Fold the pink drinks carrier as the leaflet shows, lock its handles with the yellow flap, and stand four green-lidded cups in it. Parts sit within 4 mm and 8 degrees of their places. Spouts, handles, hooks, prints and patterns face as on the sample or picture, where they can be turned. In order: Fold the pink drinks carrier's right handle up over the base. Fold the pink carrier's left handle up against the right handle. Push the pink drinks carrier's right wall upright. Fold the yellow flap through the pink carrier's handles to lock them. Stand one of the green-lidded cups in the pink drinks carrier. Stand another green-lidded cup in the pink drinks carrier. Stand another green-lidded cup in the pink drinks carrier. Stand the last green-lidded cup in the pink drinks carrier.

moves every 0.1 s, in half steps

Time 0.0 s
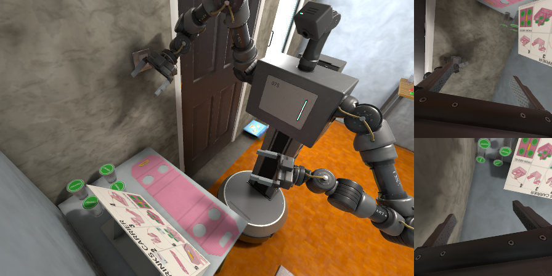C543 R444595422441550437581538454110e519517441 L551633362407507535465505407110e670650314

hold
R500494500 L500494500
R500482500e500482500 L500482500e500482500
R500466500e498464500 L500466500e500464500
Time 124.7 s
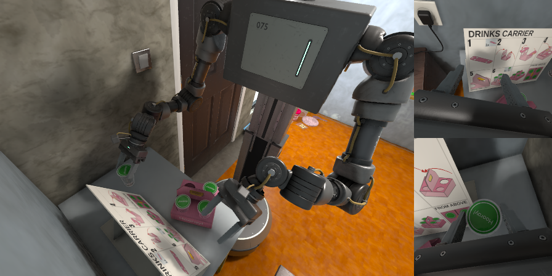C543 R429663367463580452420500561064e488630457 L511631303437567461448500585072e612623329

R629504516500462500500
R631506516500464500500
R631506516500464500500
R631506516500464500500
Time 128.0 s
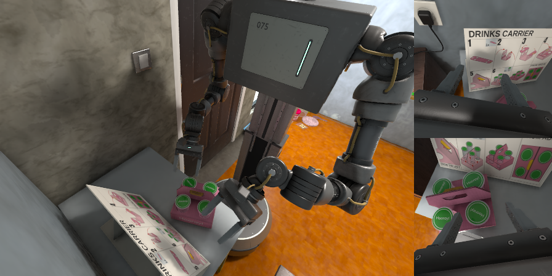C543 R485669375486577438402500522085e522627480 L512631303436567461448500585072e613623329

R405480538483532506500
R405484538483532506505
R424488532485526504500
R443492524489520505500
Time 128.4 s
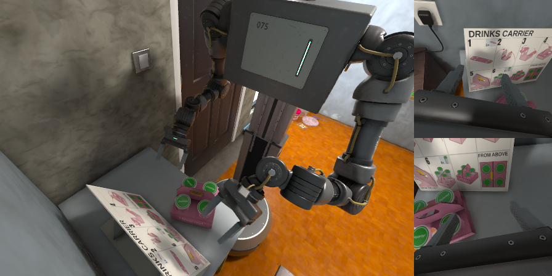C543 R467665382469569434409500542100e522625485 L511631303437567461448500585072e613623329

R470496513
R492498503498504502500
R498498500
R500500500
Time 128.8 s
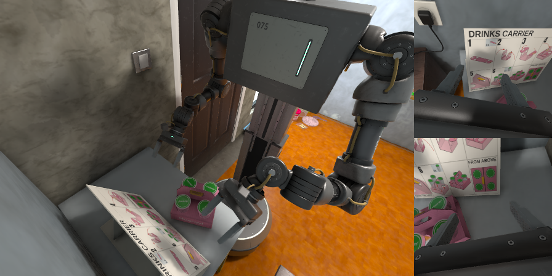C543 R463665384465567434412500547100e523625486 L512631303437567461448500585072e613623329

hold
hold
hold
hold
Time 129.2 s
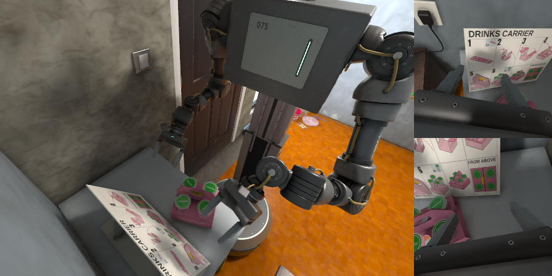C543 R463665384465567434412500547100e523625486 L511631303437567461448500585072e613623329

hold
hold
hold
hold
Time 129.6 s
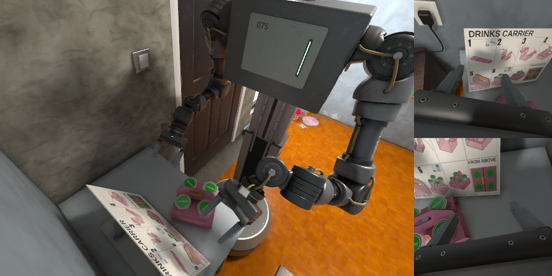C543 R463665384465567434412500547100e523625486 L512631303436567461448500585072e613623329

done
